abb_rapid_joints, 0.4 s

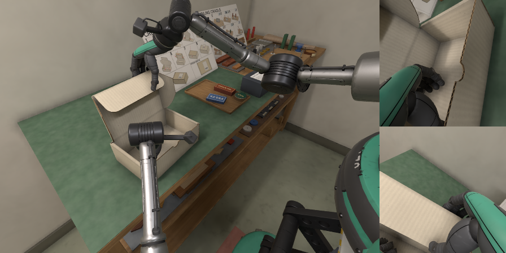R joints 73 14 -44 81 34 -88 44, 637 -37 209, 4 15 -99, 100 -1 4, 49, tips 15 14 125, 21 77 125, 4 78 125, -13 79 121, -27 80 109. L joints 42 23 -39 98 35 -72 -7, 548 52 17, 12 10 -99, -69 72 -1, 70, tips 13 -3 124, 20 -87 125, 4 -88 125, -12 -89 121, -28 -91 108. Torso joints 249. Base. Camera 213 290 477, 47 -60 -65, -79 -61 -1
T_ROB_R: MoveAbsJ [73.2,14.4,-43.8,81.3,33.5,-88.4,44.4], vmax, fine, tool0;
T_ROB_R: g_MoveTo 48.9;
T_ROB_R: Set_thumb [15.2,13.5,124.5];
T_ROB_R: Set_index [20.8,77.2,125.2];
T_ROB_R: Set_middle [4.2,77.8,124.6];
T_ROB_R: Set_ring [-12.7,79.1,121.5];
T_ROB_R: Set_little [-27.3,79.6,109.2];
T_ROB_L: MoveAbsJ [41.5,22.9,-39.2,98.3,35.4,-71.9,-6.6], vmax, fine, tool0;
T_ROB_L: g_MoveTo 69.7;
T_ROB_L: Set_thumb [12.9,-2.9,123.9];
T_ROB_L: Set_index [20.0,-87.5,124.6];
T_ROB_L: Set_middle [4.4,-87.6,125.2];
T_ROB_L: Set_ring [-12.3,-88.8,121.4];
T_ROB_L: Set_little [-27.9,-90.9,108.5];
Set_torso [249.1];
Set_base [0.0,0.0,0.0];

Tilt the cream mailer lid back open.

T_ROB_R: MoveAbsJ [75.5,11.2,-44.2,70.7,32.9,-82.7,40.8], vmax, fine, tool0;
T_ROB_R: g_MoveTo 26.3;
T_ROB_R: Set_thumb [16.1,35.8,120.5];
T_ROB_R: Set_index [21.0,63.8,123.3];
T_ROB_R: Set_middle [4.2,70.3,123.9];
T_ROB_R: Set_ring [-12.7,74.8,121.5];
T_ROB_R: Set_little [-27.3,77.3,109.2];
T_ROB_L: MoveAbsJ [40.4,23.1,-39.6,96.5,35.4,-70.0,-7.7], vmax, fine, tool0;
T_ROB_L: g_MoveTo 66.5;
T_ROB_L: Set_thumb [15.1,-6.6,124.0];
T_ROB_L: Set_index [21.4,-87.1,125.5];
T_ROB_L: Set_middle [4.4,-87.8,125.2];
T_ROB_L: Set_ring [-12.4,-88.9,121.4];
T_ROB_L: Set_little [-27.9,-91.4,108.5];
Set_torso [248.1];
